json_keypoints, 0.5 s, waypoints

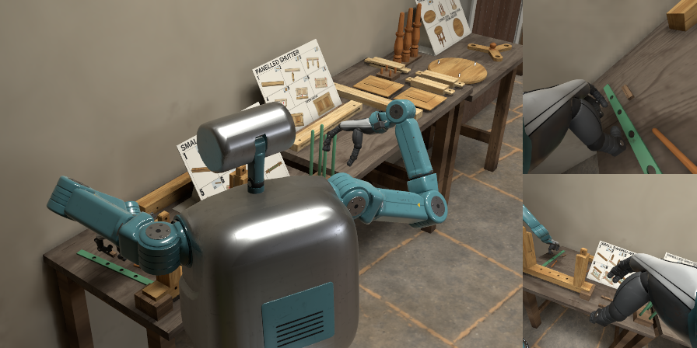R 364 -400 352, -1 47 -88, 93 33 16, 74, tips 15 2 124, 22 91 125, 4 91 126. L 573 246 48, 0 0 -100, -85 -53 0, 28, tips 16 -17 107, 16 -77 107, 6 -43 74. Base. Camera -1162 591 1387, 77 -37 -52, -44 -90 0
{"right": {"points": [365.1, -455.7, 458.5, 320.0, -415.3, 344.8, 407.0, -384.4, 359.8], "thumb": [14.8, 2.2, 124.4], "index": [21.6, 90.9, 125.5], "middle": [4.3, 90.7, 125.7]}, "left": {"points": [572.7, 246.2, 168.0, 552.1, 232.9, 48.1, 593.0, 258.6, 48.0], "thumb": [16.2, -16.7, 106.7], "index": [16.1, -76.7, 107.3], "middle": [6.4, -43.3, 74.1]}, "base": [0.0, 0.0, 0.000]}

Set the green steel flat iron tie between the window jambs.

{"right": {"points": [365.1, -455.7, 458.5, 320.0, -415.3, 344.8, 407.1, -384.3, 359.8], "thumb": [15.0, 1.6, 124.3], "index": [21.5, 91.0, 125.4]}, "left": {"points": [573.4, 244.0, 121.7, 553.4, 231.6, 1.6, 594.3, 257.3, 1.8], "thumb": [15.8, -17.1, 106.1], "index": [15.9, -76.8, 107.3], "middle": [6.4, -43.3, 74.2]}, "base": [-0.1, 0.0, 0.000]}
